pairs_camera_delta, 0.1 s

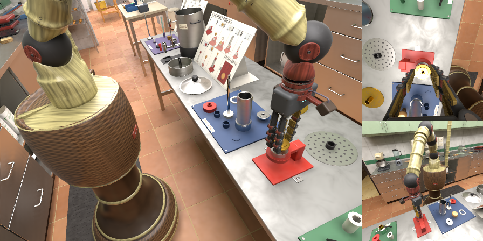R 287 54 590, 14 75 65, -87 41 -28, 46. Base. Camera 584, -14 -75 -65

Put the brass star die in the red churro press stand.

position x=+1 y=+7 z=+6 rotation rx=-0.1 ry=+0.1 rz=-0.1 grip=-11
